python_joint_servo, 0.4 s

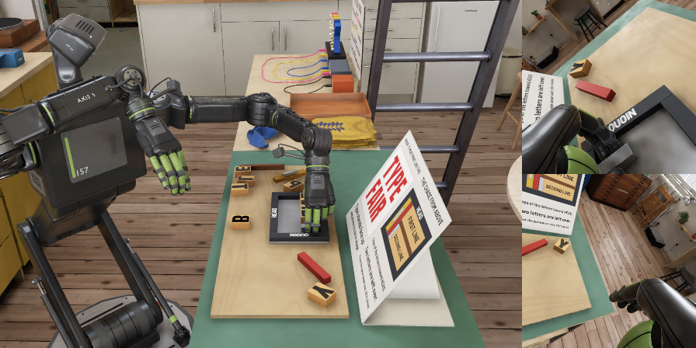R joints 119 14 -83 103 83 -97 88, 424 30 264, 0 0 -100, 100 0 0, 96, tips 15 -12 123, 21 106 124, 4 106 125, -13 107 122, -28 104 102. L joints 72 66 -69 82 100 -62 -31, 533 367 39, -2 1 -100, -74 67 3, 15, tips 16 -32 123, 24 -63 126, 6 -62 124, -10 -43 55, -22 -42 51. Torso joints 286. Base. Camera 1362 -490 828, -68 56 -47, 65 76 -3
right.servo_j([2.070, 0.246, -1.445, 1.794, 1.452, -1.688, 1.532])
right.gripper.move(0.096)
right.move_thumb(0.015, -0.012, 0.123)
right.move_index(0.021, 0.106, 0.124)
right.move_middle(0.004, 0.106, 0.125)
right.move_ring(-0.013, 0.107, 0.122)
right.move_little(-0.028, 0.104, 0.102)
left.servo_j([1.254, 1.147, -1.206, 1.434, 1.745, -1.085, -0.548])
left.gripper.move(0.015)
left.move_thumb(0.016, -0.032, 0.123)
left.move_index(0.024, -0.063, 0.126)
left.move_middle(0.006, -0.062, 0.124)
left.move_ring(-0.010, -0.043, 0.055)
left.move_little(-0.022, -0.042, 0.051)
torso.move(0.286)
base.move(0.000, 0.000, 0.000)

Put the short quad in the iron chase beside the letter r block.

right.servo_j([2.070, 0.246, -1.445, 1.792, 1.451, -1.688, 1.531])
left.servo_j([1.464, 0.859, -1.343, 1.190, 1.518, -1.534, -0.433])
left.gripper.move(0.019)
left.move_thumb(0.016, -0.031, 0.125)
left.move_middle(0.006, -0.065, 0.125)
left.move_ring(-0.010, -0.044, 0.055)
left.move_little(-0.021, -0.042, 0.051)
